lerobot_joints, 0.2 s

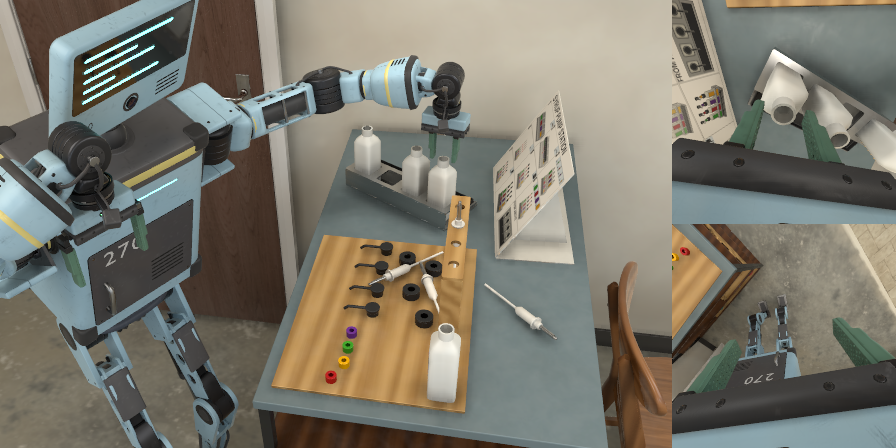R joints 133 41 -68 113 127 -115 85, 318 -181 433, 0 0 -100, 0 -100 0, 110. L joints 87 87 -60 63 -97 100 82, 342 739 202, -1 1 -100, -96 -28 1, 46. Torso joints 482. Base. Camera 1218 -591 1172, -55 58 -60, 74 67 -4
{"right_j1.pos": 132.6, "right_j2.pos": 40.7, "right_j3.pos": -68.3, "right_j4.pos": 112.8, "right_j5.pos": 127.3, "right_j6.pos": -115.2, "right_j7.pos": 84.8, "right_grip.pos": 100, "left_j1.pos": 87.3, "left_j2.pos": 86.7, "left_j3.pos": -60.3, "left_j4.pos": 62.8, "left_j5.pos": -96.9, "left_j6.pos": 99.8, "left_j7.pos": 81.7, "left_grip.pos": 42, "t1.pos": 481.7, "forward.pos": 0.0, "left.pos": 0.0, "turn_left.pos": 0.0}

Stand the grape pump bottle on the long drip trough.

{"right_j1.pos": 132.6, "right_j2.pos": 40.8, "right_j3.pos": -68.3, "right_j4.pos": 112.7, "right_j5.pos": 127.3, "right_j6.pos": -115.2, "right_j7.pos": 84.7, "right_grip.pos": 100, "left_j1.pos": 89.0, "left_j2.pos": 85.8, "left_j3.pos": -58.5, "left_j4.pos": 66.6, "left_j5.pos": -98.6, "left_j6.pos": 103.5, "left_j7.pos": 83.8, "left_grip.pos": 50, "t1.pos": 481.7, "forward.pos": 0.2, "left.pos": 0.1, "turn_left.pos": 0.0}
